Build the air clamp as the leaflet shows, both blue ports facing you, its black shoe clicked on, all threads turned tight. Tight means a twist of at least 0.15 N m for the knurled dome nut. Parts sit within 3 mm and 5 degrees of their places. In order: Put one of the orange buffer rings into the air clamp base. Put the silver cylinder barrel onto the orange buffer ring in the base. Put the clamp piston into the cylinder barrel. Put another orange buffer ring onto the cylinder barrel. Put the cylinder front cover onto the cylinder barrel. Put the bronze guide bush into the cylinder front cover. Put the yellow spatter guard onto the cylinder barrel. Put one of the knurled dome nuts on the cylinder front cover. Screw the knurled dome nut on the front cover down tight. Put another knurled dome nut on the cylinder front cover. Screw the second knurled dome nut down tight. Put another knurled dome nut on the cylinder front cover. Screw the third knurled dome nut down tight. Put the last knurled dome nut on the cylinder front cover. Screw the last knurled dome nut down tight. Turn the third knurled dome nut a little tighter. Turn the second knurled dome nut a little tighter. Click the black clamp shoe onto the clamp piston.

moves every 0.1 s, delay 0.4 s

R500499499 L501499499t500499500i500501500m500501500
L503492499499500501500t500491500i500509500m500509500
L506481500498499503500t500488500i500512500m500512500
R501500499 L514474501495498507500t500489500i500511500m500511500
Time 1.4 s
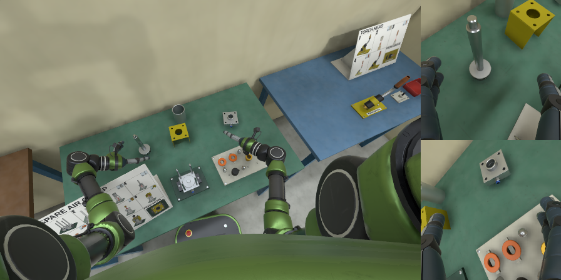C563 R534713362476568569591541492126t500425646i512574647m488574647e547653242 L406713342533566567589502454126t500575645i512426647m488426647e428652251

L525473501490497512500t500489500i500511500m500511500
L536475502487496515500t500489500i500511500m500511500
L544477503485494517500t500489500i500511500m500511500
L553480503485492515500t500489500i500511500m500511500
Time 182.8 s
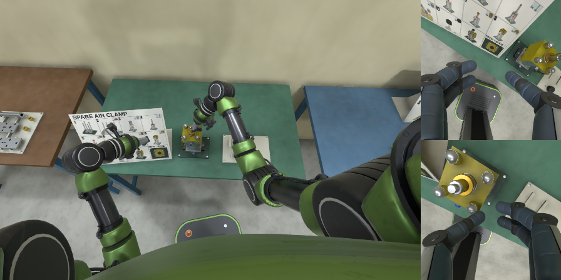C563 R490690361495599509585499553018t500482644i512516645m488517646e539648286 L429664325494592540588486546039t500529646i512473646m488472646e447653223

R490528492496495498500
R496524495
R500516498
hold
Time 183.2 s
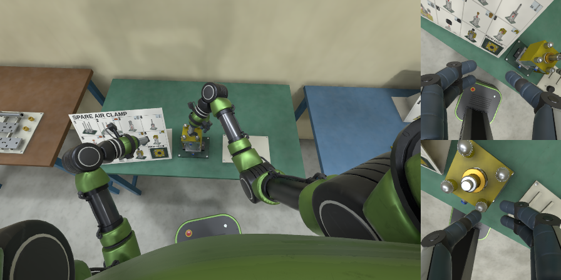C563 R485694358498600503580500560025t500478646i512520647m488520646e535647288 L429664325494592540588486546039t500529646i512473646m488472646e447653223

R501503499
hold
hold
Rt500504500i500496500m500496500
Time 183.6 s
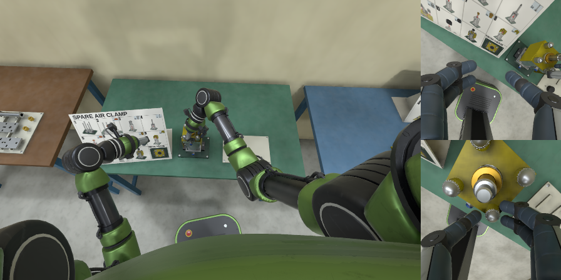C563 R482702356500600500577500563025t500478645i512520647m488520646e534647289 L429664325494592540588486546039t500529646i512473646m488472646e447653223

Rt500505500i500495500m500495500
Rt500505500i500495500
Rt500505500i500495500m500495500
Rt500505500i500495500m500495500
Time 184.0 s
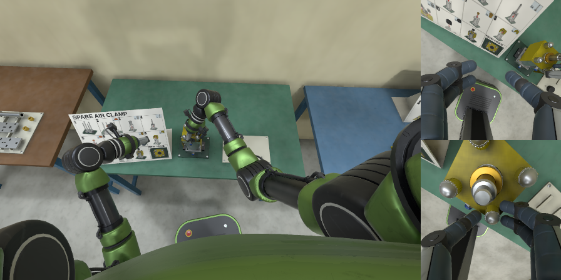C563 R482703356500600500577500563025t500478645i512520647m488520646e534647289 L429664325494592540588486546039t500529646i512473646m488472646e447653223

R500499499500502500500t500501500i500495500m500495500
R500499499500508499500t500506497i500496498m500496498
R500500499500516500500t500517491i500487494m500487494
R500500499500522500500t500527485i500479490m500479490
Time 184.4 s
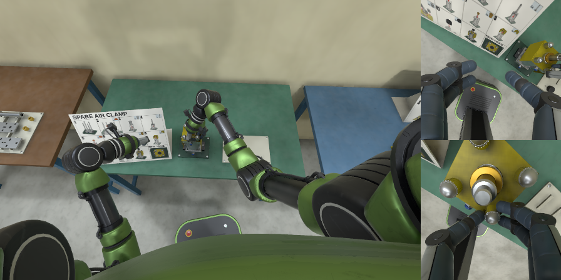C563 R482703356500600500577500563013t500484646i512515647m488515647e534647289 L429664325494592540588486546039t500529646i512473646m488472646e447653223

R500499499500526500500t500528484i500478489m500478489
R501498499500527500500
R501498500500527500500
R501498499500527500500
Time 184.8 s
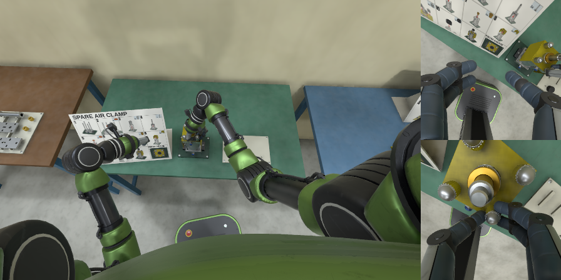C563 R482703356500600500583500556009t500487644i512512646m488513646e534647288 L429664325494592540588486546039t500529646i512473646m488472646e447653223

R501498499501528500500
R501498499501528500500
R501498499501527500500
R501498498500520501500
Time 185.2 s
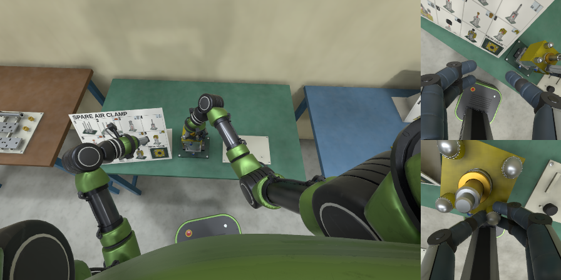C563 R482703356500600499595500531006t500488644i512511645m488512646e537649284 L429664325494592540588486546039t500529646i512473646m488472646e447653223

Rm500477489
hold
hold
hold
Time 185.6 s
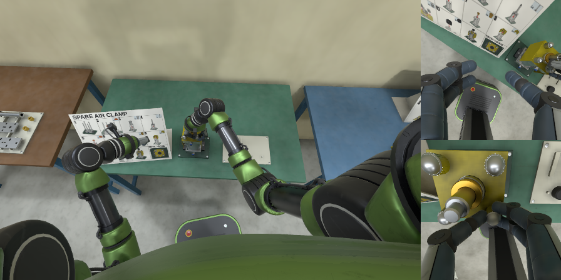C563 R482703356501600500600499503006t500488644i512510645m488513646e538650280 L429664325494592540588486546039t500529646i512473646m488472646e447653223

hold
R501498498t500514494i500490496m500488495
R501497498t500499500i500499500m500499500
Rt500499500i500502500m500501500
R501497498t500498500i500503500m500502500
